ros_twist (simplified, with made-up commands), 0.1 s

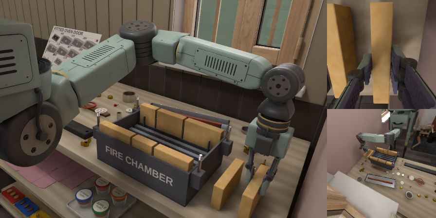R 588 -335 78, 0 0 -100, -1 -100 0, 25. Base. Camera 57 -407 463, 76 51 -41, 57 -82 6

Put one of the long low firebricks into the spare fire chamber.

twist: {linear: {x: -0.002, y: 0.006, z: 0.240}, angular: {x: 0.00, y: 0.00, z: 0.00}}
gripper: {position: 0.002}
cmd_vel: {linear: {x: 0.000, y: 0.000}, angular: {z: 0.00}}
